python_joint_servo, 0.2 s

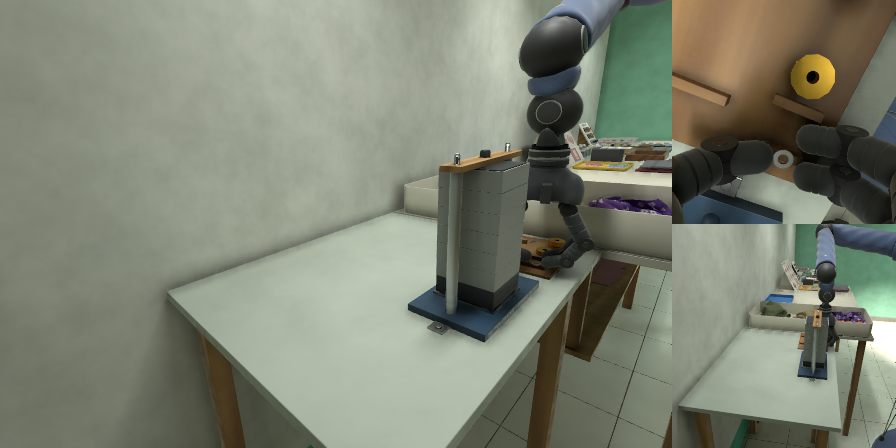R joints 110 61 -129 133 -68 -8 -15, 519 -356 15, 0 1 -100, -99 15 0, 15, tips 0 -19 158, 15 18 160, -15 18 159. Torso joints 658. Camera 657 305 286, 34 -90 -29, -94 -33 -6
arm.servo_j([1.914, 1.069, -2.252, 2.319, -1.178, -0.133, -0.256])
arm.gripper.move(0.015)
arm.move_thumb(0.000, -0.019, 0.158)
arm.move_index(0.015, 0.018, 0.160)
arm.move_middle(-0.015, 0.018, 0.159)
torso.move(0.658)

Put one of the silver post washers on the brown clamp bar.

arm.servo_j([1.891, 1.074, -2.232, 2.317, -1.185, -0.142, -0.258])
arm.move_middle(-0.015, 0.018, 0.160)
torso.move(0.659)
